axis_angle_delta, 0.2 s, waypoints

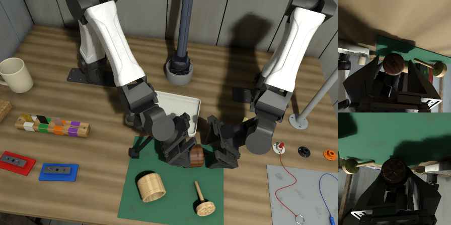R 350 48 38, 0 79 -61, -94 -21 -27, 64. L 331 123 31, 15 -75 -64, 98 21 -1, 75. Camera 704 7 741, -58 -3 -81, -11 99 5

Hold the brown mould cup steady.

right rotation: 0.69 -0.65 0.31 0.1; gripper: 5.9
left position: 0.2 -0.9 0.1; rotation: -0.63 -0.63 -0.45 1.2
